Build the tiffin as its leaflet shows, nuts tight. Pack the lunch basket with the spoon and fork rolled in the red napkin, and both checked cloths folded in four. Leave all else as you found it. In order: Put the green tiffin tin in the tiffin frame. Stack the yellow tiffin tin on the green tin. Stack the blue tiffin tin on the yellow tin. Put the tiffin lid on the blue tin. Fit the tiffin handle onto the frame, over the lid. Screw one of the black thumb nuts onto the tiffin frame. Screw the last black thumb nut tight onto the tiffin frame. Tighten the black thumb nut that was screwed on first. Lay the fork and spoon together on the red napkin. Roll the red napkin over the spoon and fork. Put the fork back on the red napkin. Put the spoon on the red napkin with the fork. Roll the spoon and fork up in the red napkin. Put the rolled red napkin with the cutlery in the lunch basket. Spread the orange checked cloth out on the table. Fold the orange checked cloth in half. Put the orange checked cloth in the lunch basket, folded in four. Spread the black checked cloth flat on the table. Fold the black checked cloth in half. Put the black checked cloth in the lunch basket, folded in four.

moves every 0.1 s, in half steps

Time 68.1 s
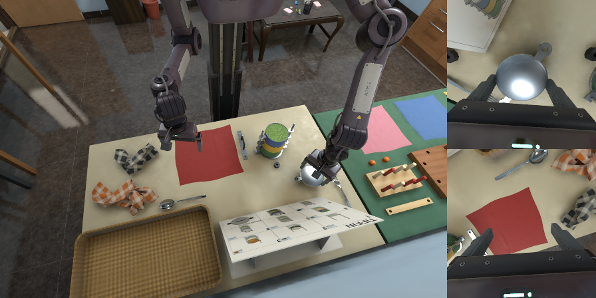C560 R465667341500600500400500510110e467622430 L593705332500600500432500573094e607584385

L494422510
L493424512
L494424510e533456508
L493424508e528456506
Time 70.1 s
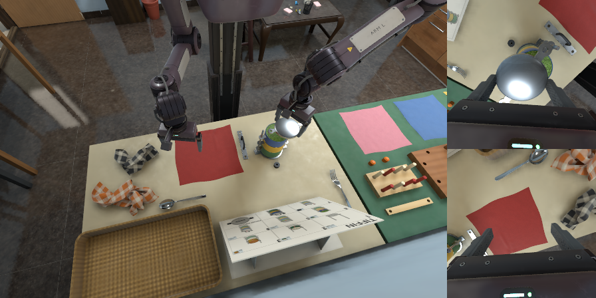C560 R465667341500600500400500510110e467621430 L560666365500600500431500572094e623568392

L470508530
L492518511
L501522502
L501520502
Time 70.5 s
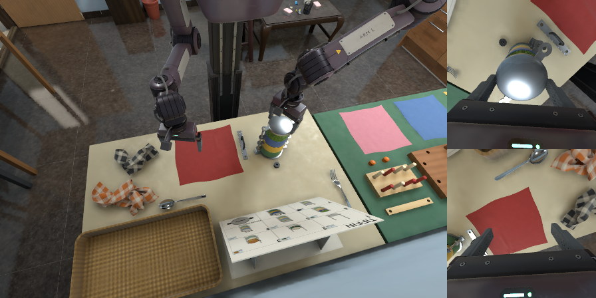C560 R465667341500600500400500510110e467621430 L557670369500600500430500571094e621572391

L498510501
hold
hold
hold
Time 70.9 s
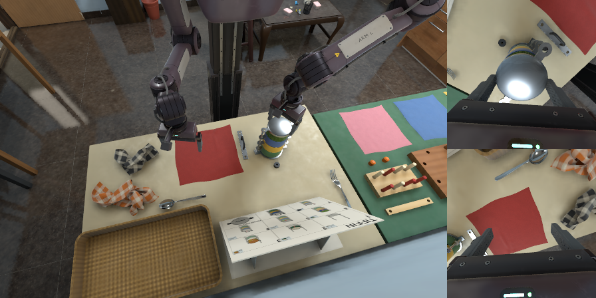C560 R465667341500600500400500510110e467621430 L557671369500600500430500571094e621572391

L498500501500502500500
L496502502500504500500
hold
hold
hold
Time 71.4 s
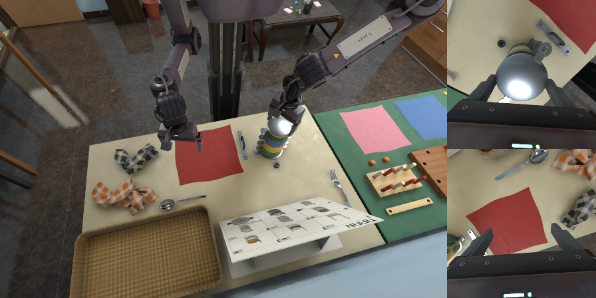C560 R465667341500600500400500510110e467621430 L556672369500600500431500573094e620573391

L499502503
L499504503
L501506502
L501506502
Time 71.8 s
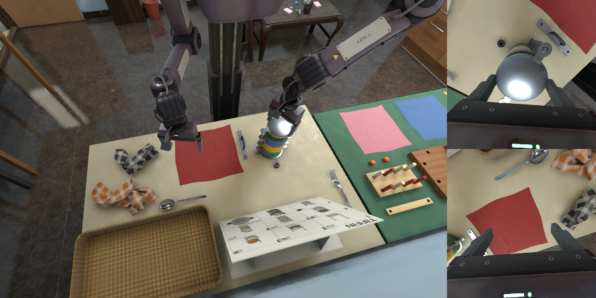C560 R465667341500600500400500510110e467621430 L556673369500600500431500573094e620573391

L499506503
L498504501
hold
hold
hold
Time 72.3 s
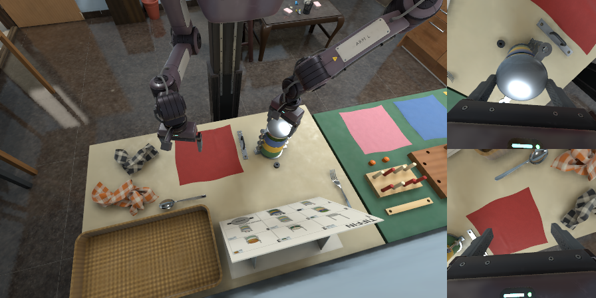C560 R465667341500600500400500510110e467621430 L556674369500600500431500573094e620574391

L499508503
L499516503
L499518503
L499516503
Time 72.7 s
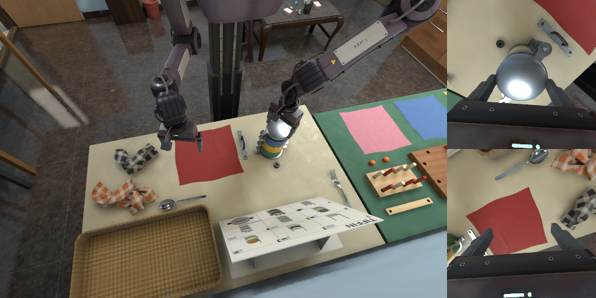C560 R465667341500600500400500510110e467621430 L556677369500600500431500573094e619575391

L499512503
L499508503
L499506503
L499506503
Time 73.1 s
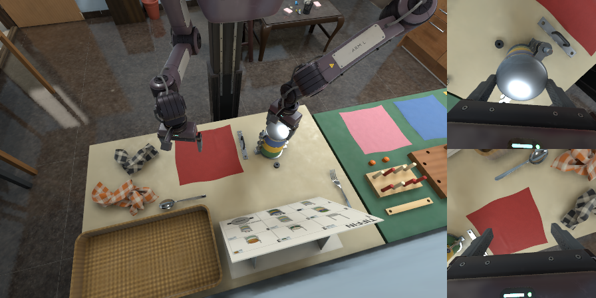C560 R465667341500600500400500510110e467621430 L556680369500600500431500572094e619576391

hold
hold
L501502502500500500516
hold
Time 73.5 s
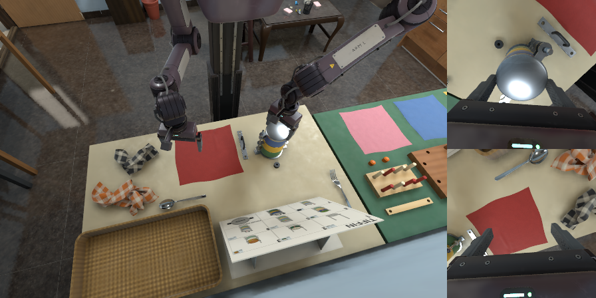C560 R465667341500600500400500510110e467621430 L556680369499600500431499573094e619576391

hold
hold
L498502501
hold
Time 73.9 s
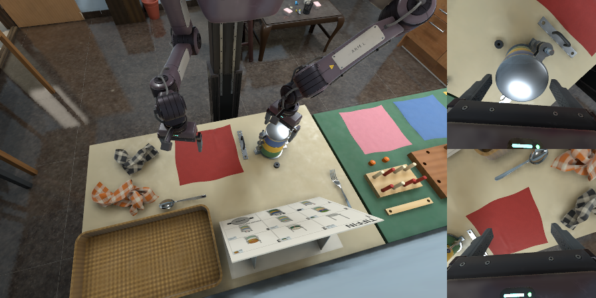C560 R465667341500600500400500510110e467621430 L556680369500600500431500573110e619577391

L499484503
L499460503e505478493
L498446501
L501442502
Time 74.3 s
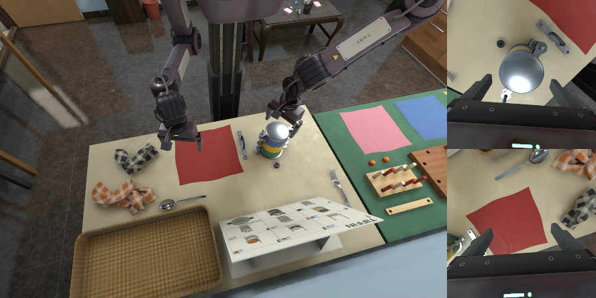C560 R465667341500600500400500510110e467622430 L556672369499600500431500573110e620573390

L501454502
L499478503
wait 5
L498500501
hold
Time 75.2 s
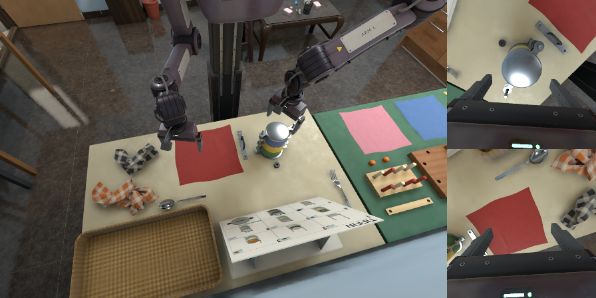C560 R465667341500600500400500510110e467622430 L556667369500600500431500573110e621570390

hold
hold
L483500506499486498460
L465500511499472498460
L454498511500468500460
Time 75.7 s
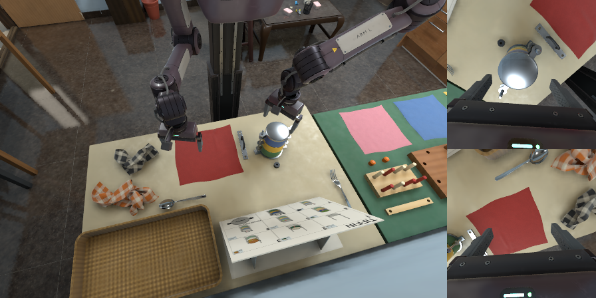C560 R465667341500600500400500510110e467622430 L553668370500600500424500565110e618572388

L454496511500466500500e471512478
L456498510500466500500e469502473
L459500511500468500460e465498470
L459498511498468501460e468504476
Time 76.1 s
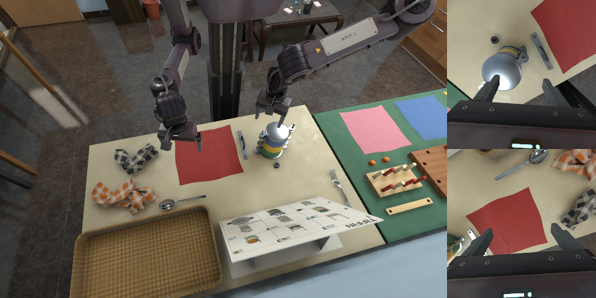C560 R465667341500600500400500510110e467621430 L543667372500600500410500543073e611574383

L459498511500468500467e468510480
L459498511500468500500e463506478
L459498511500468500500e461496475
L459498511500468500500e463500478
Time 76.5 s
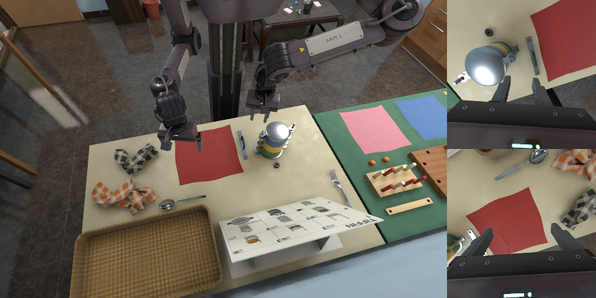C560 R465667341500600500400500510110e467621430 L534667374500600500402500520040e603575378

L458500510500468500500
L466516508500470500500
L476532505498472501500
L479540503498474501500
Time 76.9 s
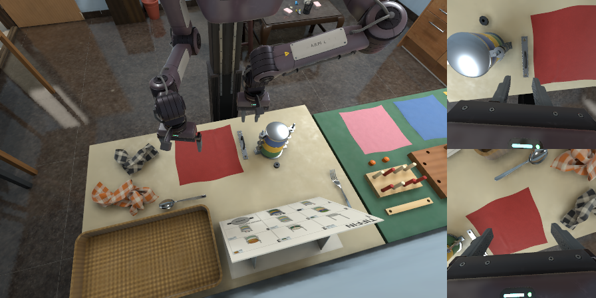C560 R465667341500600500400500510110e467621430 L526671375500600500400500496040e596579376

L481542503500476500500e485554523
L486550503501486502500e494560534
L497560504e499546530
L504562503e495528518
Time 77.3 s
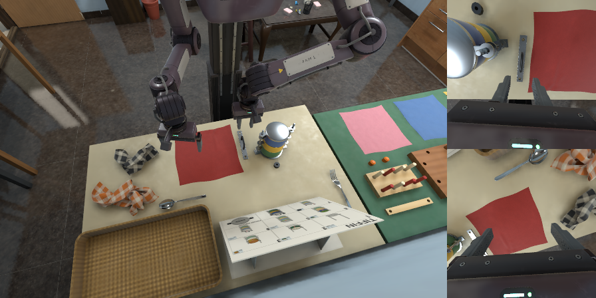C560 R465667341500600500400500510110e467621430 L523682375500600500401500485040e593590382

L502562504
L500560500
L500556500
L501534502
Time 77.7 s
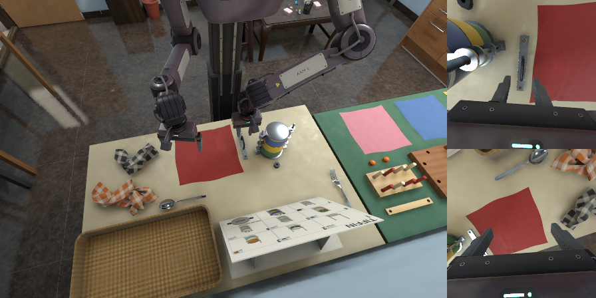C560 R465667341500600500400500510110e467621430 L523696375500600500401500485040e591595384

hold
hold
hold
hold
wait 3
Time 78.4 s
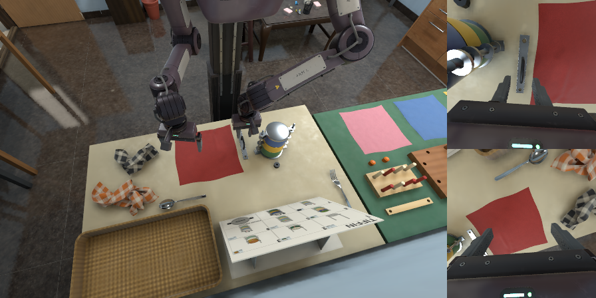C560 R465667341500600500400500510110e467621430 L523697375500600500401500485040e591596385

L501516502
L501532502
L499538503
L498538501e483510502
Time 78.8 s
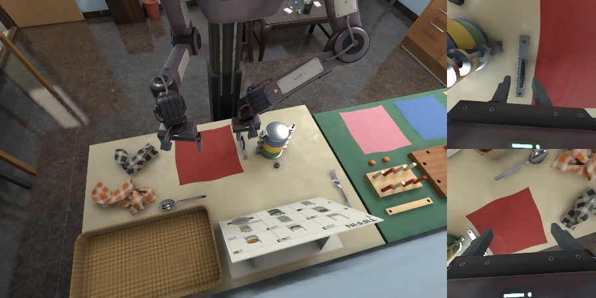C560 R465667341500600500400500510110e467621430 L523703375500600500401500485040e589598386

L500538500499498498500e483508502
L500534500e485510505
L501520502e493506504
hold
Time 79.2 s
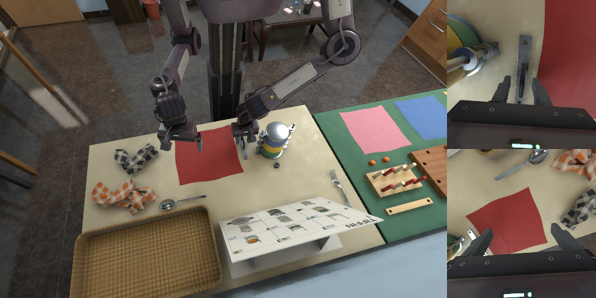C560 R465667341500600500400500510110e467622430 L523710375501600500401501484040e586600387

hold
L501498502498500501460
hold
hold
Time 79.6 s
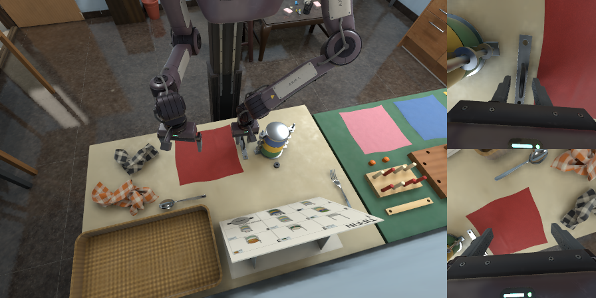C560 R465667341500600500400500510110e467622430 L523710375500600499401500485040e586600387

hold
hold
hold
hold
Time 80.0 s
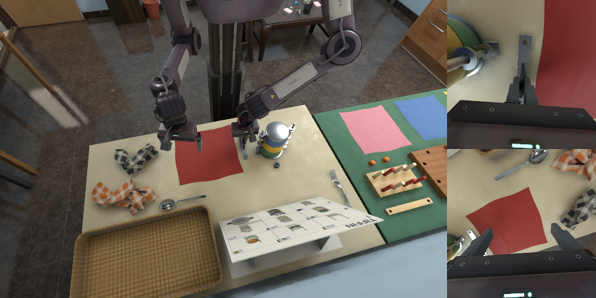C560 R465667341500600500400500510110e467622430 L523710375500600499401500485007e586600387

hold
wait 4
L499500503e504510512
Le510526533
Le514538551
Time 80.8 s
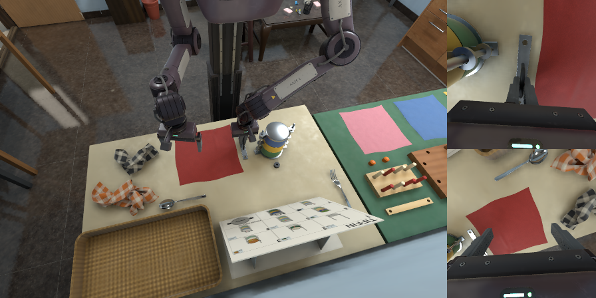C560 R465667341500600500400500510110e467621430 L523710375500600499401500484007e587603390

Le512540556
Le508538556
Le503536556
Le500534558
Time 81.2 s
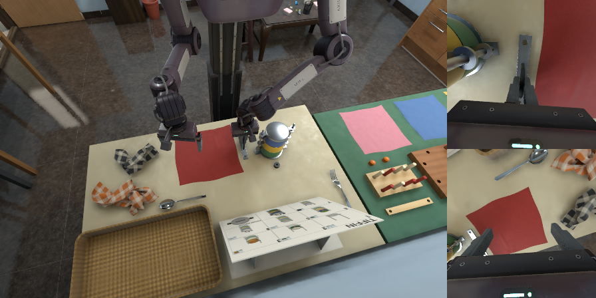C560 R465667341500600500400500510110e467621430 L523710375500600500401500485007e589611403

Le495532558
Le491528558
Le488526557
L498498501e485522556
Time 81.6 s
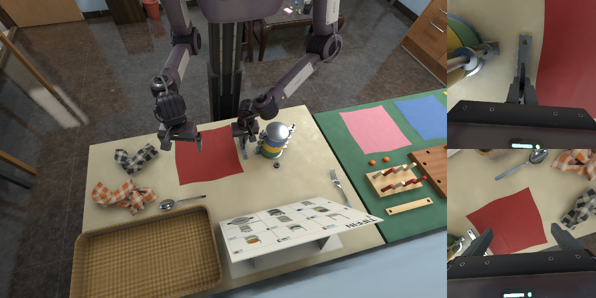C560 R465667341500600500400500510110e467621430 L523710375500600500401500485007e588618416

Le482520554
Le481516552
Le482514549
Le480512546
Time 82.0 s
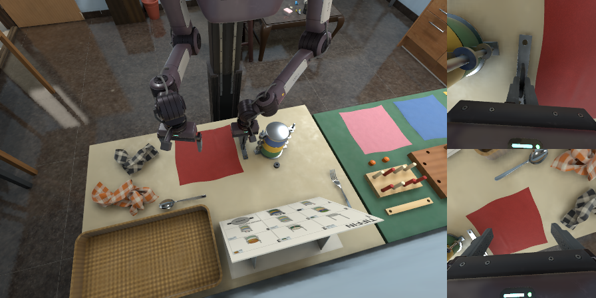C560 R465667341500600500400500510110e467621430 L523710375500600500401500484007e584621428

Le478508542
Le478506537
Le477506536
Le477506534
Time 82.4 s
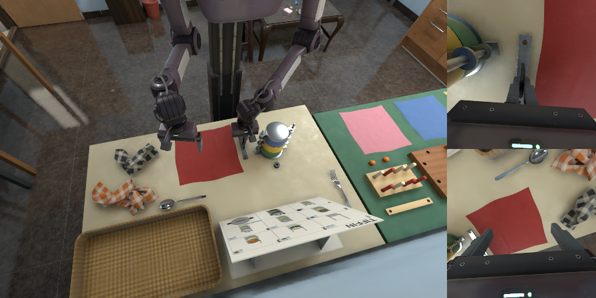C560 R465667341500600500400500510110e467621430 L523710375500600500401500484007e579623437

L499496503e478504529
L499484503500500500500e487500520
L498470501
L498466501
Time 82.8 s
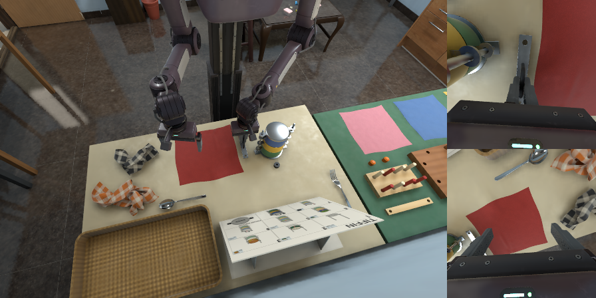C560 R465667341500600500400500510110e467621430 L523707375500600500401500484007e576623442

L499464503
L499464503
L499464503
L499466503
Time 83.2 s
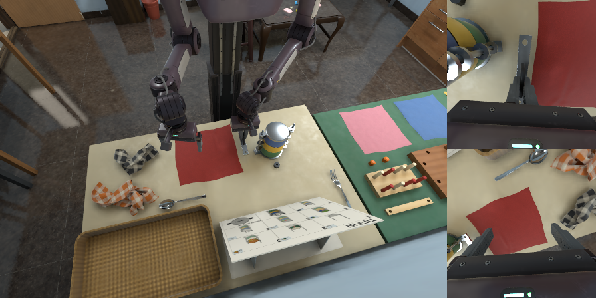C560 R465667341500600500400500510110e467621430 L523699375500600500401500484007e576623444

L499464503
L501450502
L500436500
L499432503
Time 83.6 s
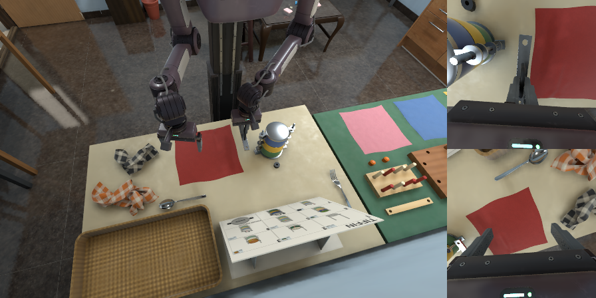C560 R465667341500600500400500510110e467621430 L523689375500600500401500484007e575623447

L501432502
L501430502
L499430503
L501432502
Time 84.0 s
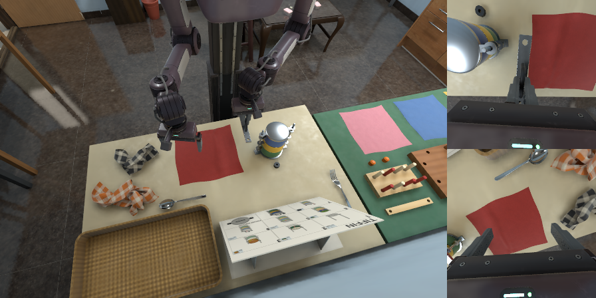C560 R465667341500600500400500510110e467621430 L523673375500600500401500484007e572623450

L501436502
L499460503
hold
L501498502
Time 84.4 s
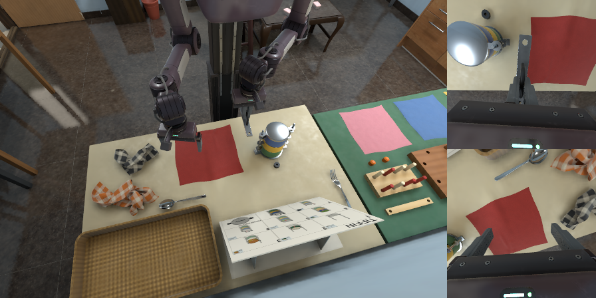C560 R465667341500600500400500510110e467621430 L522665375500600500401500484007e570623450

hold
hold
hold
Le486500503
Le474500506
